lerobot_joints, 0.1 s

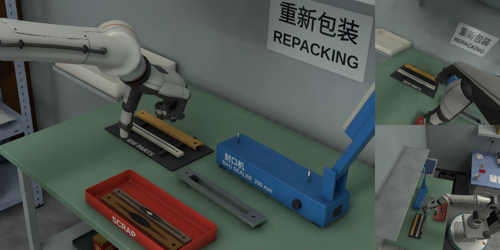R joints 14 -9 117 13 40 -23, 591 -39 150, 9 24 -97, 98 -21 3, 106, tips 22 0 178, 34 126 178, 9 130 178, -14 58 94, -31 56 84. Torso joints 337. Base. Camera -336 -787 791, 72 50 -48, 57 -82 0
{"j1.pos": 14.1, "j2.pos": -9.0, "j3.pos": 117.1, "j4.pos": 13.4, "j5.pos": 40.2, "j6.pos": -22.8, "grip.pos": 78, "thumb_x.pos": 21.8, "thumb_y.pos": 0.2, "thumb_z.pos": 177.7, "index_x.pos": 33.5, "index_y.pos": 126.0, "index_z.pos": 178.1, "middle_x.pos": 8.9, "middle_y.pos": 130.0, "middle_z.pos": 177.9, "ring_x.pos": -13.7, "ring_y.pos": 57.6, "ring_z.pos": 93.6, "little_x.pos": -30.7, "little_y.pos": 55.5, "little_z.pos": 84.3, "t1.pos": 336.9, "forward.pos": 0.0, "left.pos": 0.0, "turn_left.pos": 0.0}

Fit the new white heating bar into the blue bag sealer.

{"j1.pos": 3.9, "j2.pos": -2.1, "j3.pos": 110.7, "j4.pos": -6.4, "j5.pos": 36.8, "j6.pos": -0.2, "grip.pos": 68, "thumb_x.pos": 21.3, "thumb_y.pos": 6.0, "thumb_z.pos": 176.3, "index_x.pos": 33.6, "index_y.pos": 114.1, "index_z.pos": 178.1, "middle_x.pos": 8.9, "middle_y.pos": 118.0, "middle_z.pos": 177.8, "ring_x.pos": -13.7, "ring_y.pos": 57.6, "ring_z.pos": 93.6, "little_x.pos": -29.7, "little_y.pos": 55.9, "little_z.pos": 83.6, "t1.pos": 336.9, "forward.pos": 0.0, "left.pos": 0.0, "turn_left.pos": 0.0}
